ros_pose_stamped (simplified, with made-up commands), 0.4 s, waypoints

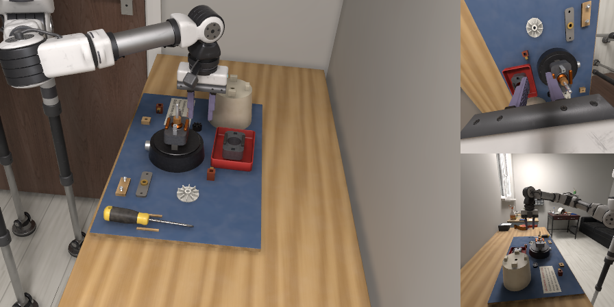R 730 -11 186, 0 0 -100, -94 -33 0, 35. Base. Camera 1123 -901 827, -26 75 -61, 92 38 8
pose: {position: {x: 0.7302, y: -0.0109, z: 0.1864}, orientation: {x: 0.816, y: -0.578, z: 0.000, w: 0.002}}
gripper: {position: 0.0351}
base: {forward: 0.0000, left: 0.0000, turn_left: 0.000}

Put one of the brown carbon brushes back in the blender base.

pose: {position: {x: 0.7739, y: -0.0271, z: 0.0626}, orientation: {x: 0.816, y: -0.577, z: 0.003, w: 0.001}}
base: {forward: 0.0000, left: -0.0003, turn_left: 0.000}
